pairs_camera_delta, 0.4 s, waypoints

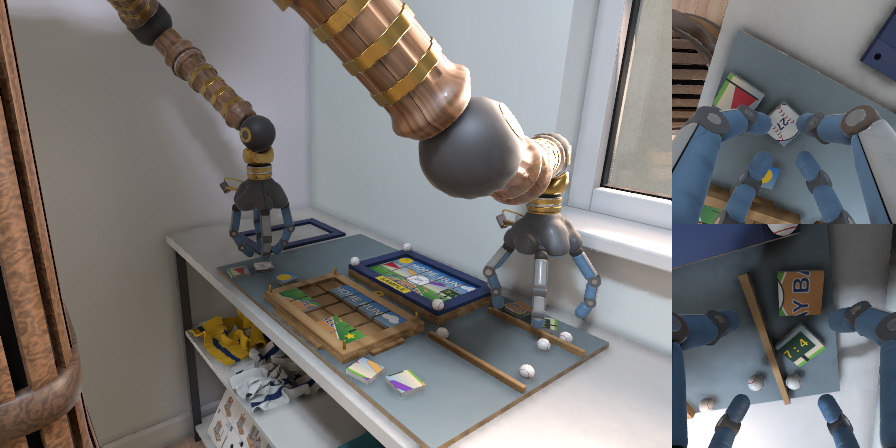R 386 153 917, 4 98 20, 92 5 -39, 124, tips 0 -72 179, 72 0 179, 0 72 179, -72 0 179. L -180 61 1189, 0 95 30, -29 -28 91, 43, tips 0 31 179, 32 0 179, 0 -32 179, -32 0 179. Base. Camera 488, 0 -95 -31

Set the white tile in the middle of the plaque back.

R: position x=+3 y=+11 z=+2 rotation rx=-1.0 ry=-1.8 rz=-1.5 grip=+1 thumb thumb_x=+0 thumb_y=-1 thumb_z=+1 index index_x=+0 index_y=+0 index_z=+1 middle middle_x=+0 middle_y=+0 middle_z=+0 ring ring_x=+0 ring_y=+0 ring_z=+0 | L: position x=+0 y=+22 z=+6 rotation rx=+0.2 ry=-0.7 rz=-0.5 grip=+1 thumb thumb_x=+0 thumb_y=+1 thumb_z=+0 index index_x=+0 index_y=+0 index_z=+0 middle middle_x=-1 middle_y=+1 middle_z=+0 ring ring_x=+1 ring_y=+0 ring_z=+0 | base forward=+0 left=+0 turn_left=+0.0
